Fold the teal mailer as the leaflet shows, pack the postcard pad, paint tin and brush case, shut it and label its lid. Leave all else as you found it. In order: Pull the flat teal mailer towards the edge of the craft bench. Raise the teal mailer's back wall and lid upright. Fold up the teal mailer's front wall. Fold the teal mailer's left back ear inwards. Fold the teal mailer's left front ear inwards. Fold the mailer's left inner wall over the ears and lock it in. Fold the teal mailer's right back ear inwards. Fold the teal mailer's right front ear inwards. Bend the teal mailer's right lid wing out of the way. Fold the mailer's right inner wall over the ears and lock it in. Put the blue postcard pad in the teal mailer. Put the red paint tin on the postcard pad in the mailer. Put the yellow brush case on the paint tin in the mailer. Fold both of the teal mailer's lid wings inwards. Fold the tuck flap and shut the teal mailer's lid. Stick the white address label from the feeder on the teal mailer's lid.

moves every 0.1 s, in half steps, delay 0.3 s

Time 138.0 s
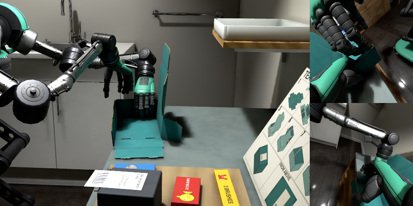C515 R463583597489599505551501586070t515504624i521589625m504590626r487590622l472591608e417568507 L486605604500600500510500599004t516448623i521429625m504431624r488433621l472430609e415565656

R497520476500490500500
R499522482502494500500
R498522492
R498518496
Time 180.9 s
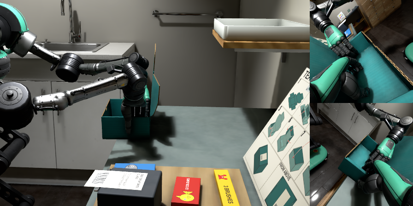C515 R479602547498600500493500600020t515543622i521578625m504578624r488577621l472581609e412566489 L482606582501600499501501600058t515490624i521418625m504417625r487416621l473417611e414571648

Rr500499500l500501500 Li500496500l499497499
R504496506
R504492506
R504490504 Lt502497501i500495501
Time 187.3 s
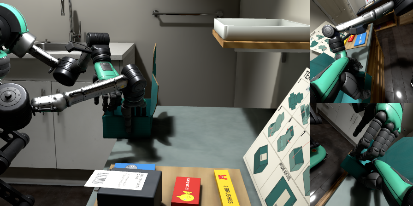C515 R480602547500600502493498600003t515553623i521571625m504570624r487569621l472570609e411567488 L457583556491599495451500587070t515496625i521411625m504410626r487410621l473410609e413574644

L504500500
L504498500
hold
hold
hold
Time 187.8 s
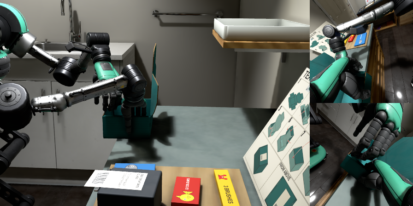C515 R480602547499600502493498600003t515553623i521571625m504570624r487569621l472570609e411567488 L457583557491599495451500587070t515496625i521411625m504410626r487410621l473410609e413574644

R498528500 L492488538500496498500t500496500i500504500m500504500r500505500l500504500
R498524500 L480474575498492496500t500491500i500510500m500510500r500510500l500510500
R498518502 L480470597498490494500t500489500i500511500m500512500r500511500l500509500
R498512502 L492472600498486494500t500496500i500502500m500501500r500505500l499503499
R500508500 L512476599498476492500t501484498i500507499m500504499r500503500l499501499
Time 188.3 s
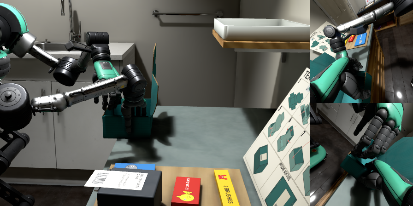C515 R480602547499600502493498600003t516553623i521572625m504570624r487569621l472570609e411567488 L455580561493600495449501586066t515494625i521413625m504412626r487413621l473413610e410575651

R500504500 L531480596499470490500t500498500i500502500
R498502500 L547484595499464490500t500493499i500506499m500505499
L555486591497462490500t499505500i500499500m500501500
L553486591497460488500
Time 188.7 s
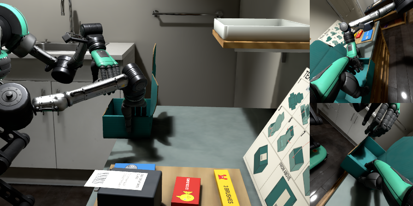C515 R480602546498600501493499600003t516553623i521572625m504571625r487569621l472570609e411567488 L455575580499600492440505580050t515484624i521420625m504419626r487421621l472419609e405575663

L547484593499460488500
L539484596499464490500
L534482598499466490500
L528482600499466490500
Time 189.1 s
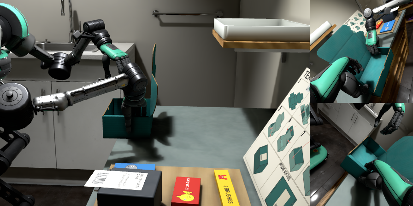C515 R480602546498600500493499600003t516553623i521572625m504571625r487569621l472570609e411567488 L466572599509599491421513560044t515482624i521423625m504423625r487422621l472420609e398573673

L524482600497468490500
L520482601496470492500
L519482595498472492500
L511488561500482496500
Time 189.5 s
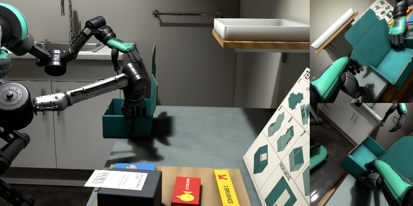C515 R480602546498600500493499600003t516553623i521572625m504571625r487569621l472570609e411566488 L474568620519598493409520537046t515484624i521423625m504422625r487422621l472420609e390571682

hold
R500504500 L500500500
hold
hold
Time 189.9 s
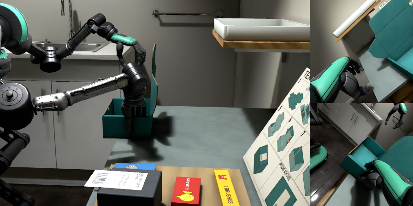C515 R480602546498600500493500600003t516553623i521572625m504571625r487569621l472570609e411566488 L478564639525597495405525519046t515484624i521423625m504422625r487422621l472420609e383568688

hold
L498500498
L496500498
hold
hold
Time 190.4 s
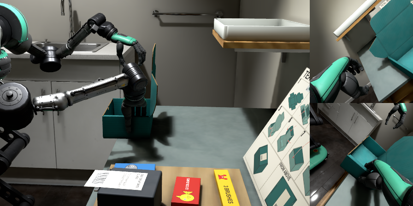C515 R480602546498600500493499600003t516553623i521572625m504571625r487569621l472570609e411566488 L478564639525597495405525519046t515484624i521423625m504422625r487422621l472420609e383568688

hold
B501498500
B506492498
Rt503528483i499482495m500492497r501496499 B514482496
L504500494500500500500 B522471493
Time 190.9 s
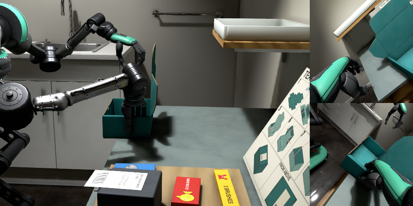C515 R480602546498600500493499600003t516553623i521572625m504571625r487569621l472570609e411566488 L477564639525597495405525519046t515484624i521423625m504422625r487422621l472420609e383568688

B528462491
B532457490
B534455490
B532457490
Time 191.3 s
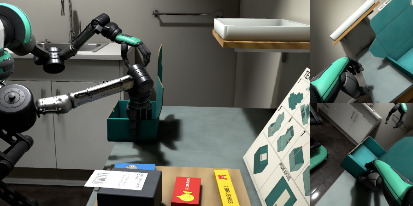C515 R487602533498600500494500600003t515553622i520572625m504571624r488569621l472570609e418567476 L487564625525597494406526521046t515484624i521423625m504422625r487422621l472420609e393568676

B529462491
B523469493
B516478495
B508489497
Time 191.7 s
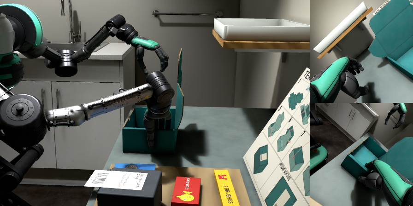C515 R500602510498600501497499600003t516554622i520573625m504571624r488569621l472570609e429566455 L502564602525597494406525524046t515484624i521423625m504422625r487422621l472420609e410568656

Rt503526484i500481495r500496499
hold
hold
hold
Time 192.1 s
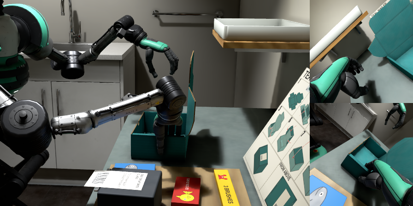C515 R504602502498600501498499600003t516554622i520573625m504571624r488569621l472570609e432566448 L507564594524597494406525525046t515484624i521423625m504422625r487422621l472420609e416568649

hold
hold
hold
R500500500500500500500
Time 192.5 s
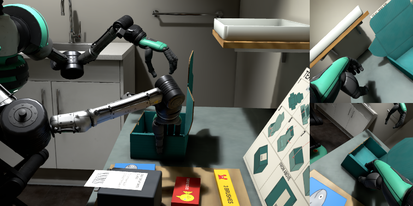C515 R504602503498600501498499600003t516553622i520572625m504571624r488568621l472570609e432567449 L507564595525597493407526525046t515484624i521423625m504422625r487422621l472420609e415568650

hold
hold
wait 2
Rt501514493i500490498m500496499r500498500
Rt500501500i500499500m500499500r500499500
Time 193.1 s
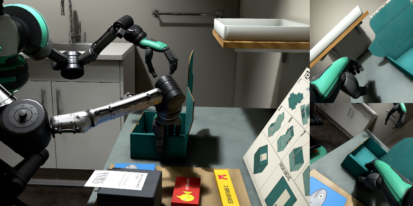C515 R504602503498600501498499600005t516552623i520573625m504571624r488568621l472570609e432567448 L507564595525597493407526525046t515484624i521423625m504422625r487422621l472420609e415568650

R500500500t500499500i500501500m500501500r500501500l500501500
Rt500499500i500502500m500502500r500502500l500502500
Rt500499499i500502500m500503500r500503500l500503500
Rt500498498i500503500m500503500r500503500l500504500
Rt499483499i500509500m500508500r500509500l500508500
Rt499474500i500515500m500513500r500513500l501510500
Rt499466502i500517500m500517501r500517500l501513500
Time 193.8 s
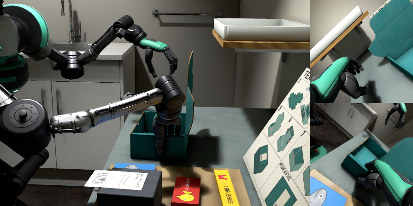C515 R504602503498600501498499600010t516550622i521576625m504574625r488571621l472573609e432567448 L507564595525597493407526525046t515484624i521423625m504422625r487422621l472420609e415568650

Rt500470502i500517500m500519501r500517500l500516498
Rt500475501i500513500m500519500r500517500l499516496
Rt500479501m500514500r500514500l499514494
Rt500482500i500505499r500508500
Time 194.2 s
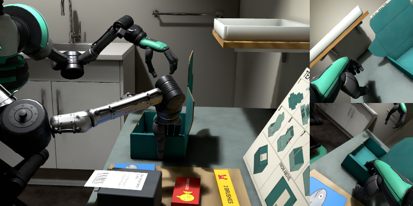C515 R504602503498600501498499600062t515517624i521595625m504592626r487590622l473589609e432567448 L507564595525597493407526525046t515484624i521423625m504422625r487422621l472420609e415568650

Rt500485499r500506500l500506497
Rr500504500
hold
hold
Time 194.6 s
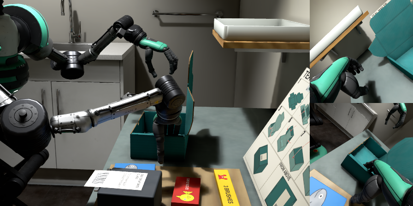C515 R504602503498600501498499600096t515494625i521604625m503606626r487603622l472601604e432567448 L507564595525597493407526525046t515484624i521423625m504422625r487422621l472420609e415568650

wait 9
R500492500
R500478502
R500462504
R498450504
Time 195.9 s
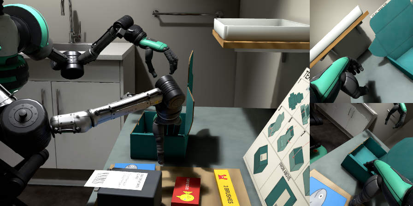C515 R504602503498600501498499600096t515488623i521605624m503606626r487607622l472604602e432567448 L507564595525597493407526525046t515484624i521423625m504422625r487422621l472420609e415568650

R494440502500502500500
R488436499500506500500
R480444493500522500500
R471462482498542498500
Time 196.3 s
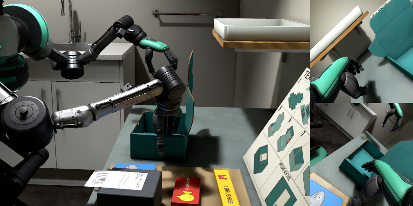C515 R504593504498600501499499600096t515488623i521605624m503606626r487607622l472604602e434564448 L507564595525597493407526525046t515484624i521423625m504422625r487422621l472420609e415568650

R466478472498556498500
R468486468500560500500
R472494466500560500500
R474500462500560500500
